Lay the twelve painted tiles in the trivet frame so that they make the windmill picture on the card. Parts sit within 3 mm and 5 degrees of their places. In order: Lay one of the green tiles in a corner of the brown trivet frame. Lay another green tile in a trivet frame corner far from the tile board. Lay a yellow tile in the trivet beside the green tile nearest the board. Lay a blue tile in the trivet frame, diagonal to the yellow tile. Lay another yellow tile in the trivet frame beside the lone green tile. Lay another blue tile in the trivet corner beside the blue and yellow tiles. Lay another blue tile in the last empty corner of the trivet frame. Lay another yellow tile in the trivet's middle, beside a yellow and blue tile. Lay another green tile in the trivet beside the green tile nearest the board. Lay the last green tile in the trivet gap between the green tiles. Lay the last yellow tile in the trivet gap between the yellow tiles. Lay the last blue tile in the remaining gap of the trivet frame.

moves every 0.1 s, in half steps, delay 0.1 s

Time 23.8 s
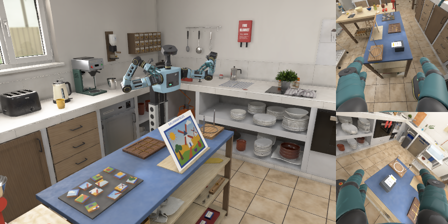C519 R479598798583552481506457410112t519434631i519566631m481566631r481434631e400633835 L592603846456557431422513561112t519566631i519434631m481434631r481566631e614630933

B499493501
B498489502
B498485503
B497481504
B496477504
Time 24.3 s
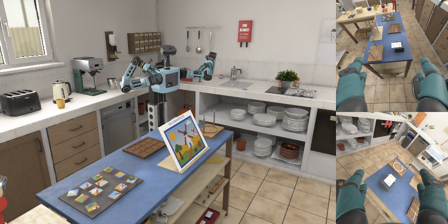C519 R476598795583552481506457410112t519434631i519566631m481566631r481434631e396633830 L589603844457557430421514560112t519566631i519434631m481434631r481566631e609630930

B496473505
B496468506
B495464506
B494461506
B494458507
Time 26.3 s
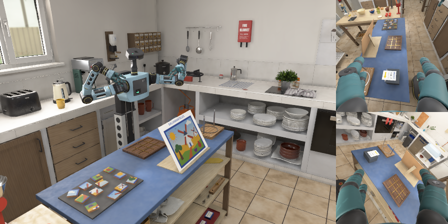C519 R410598719585552493518457412112t519434631i519566631m481566631r481434631e324633741 L515603783467557425414514549112t519566631i519434631m481434631r481566631e521630869

B490428512
B490428513
B491429513
B491430512
B490431512
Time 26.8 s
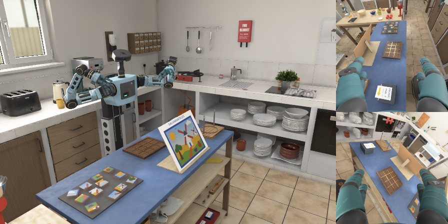C519 R390598691586552497522457412112t519434631i519566631m481566631r481434631e304633709 L492603759470557424412514545112t519566631i519434631m481434631r481566631e494630847

B490432512
B491434512
B491436511
B491438511
B492439511
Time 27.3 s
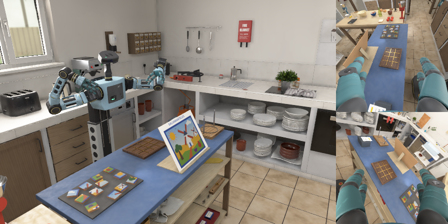C519 R372598664586552500526457413112t519434631i519566631m481566631r481434631e285633680 L471603737473558423410513541112t519566631i519434631m481434631r481566631e470630825

B492441511
B492444510
B493448509
B494451509
B494454508
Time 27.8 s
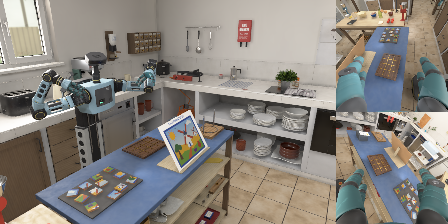C519 R359598643586552503529457414112t519434631i519566631m481566631r481434631e274633659 L456603719476558422408514538112t519566631i519434631m481434631r481566631e454630809

B494457508
B494460507
B494464506
B495468505
B496472505
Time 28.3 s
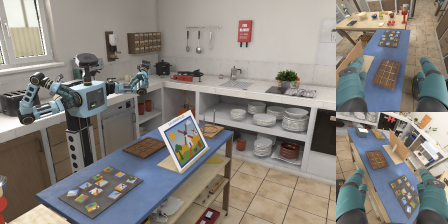C519 R349598624585552506532457415112t519434631i519566631m481566631r481434631e262633636 L443603703478558421407514535112t519566631i519434631m481434631r481566631e438630792

B497476505
B497480504
B498484503
B498488502
B499492501
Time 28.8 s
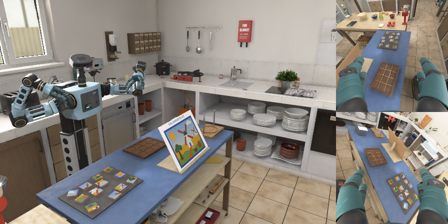C519 R344598615585552507533457416112t519434631i519566631m481566631r481434631e258633627 L437603695479558421407513534112t519566631i519434631m481434631r481566631e432630785

hold
hold
hold
hold
hold
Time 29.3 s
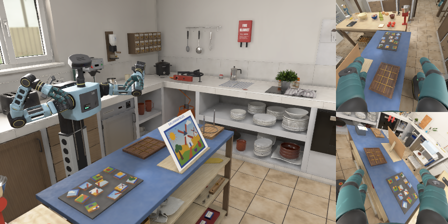C519 R344598615585552507533457416112t519434631i519566631m481566631r481434631e257633626 L437603695479557421407513534112t519566631i519434631m481434631r481566631e431630784

hold
B500499502
B501494511
B502488524
B503481538
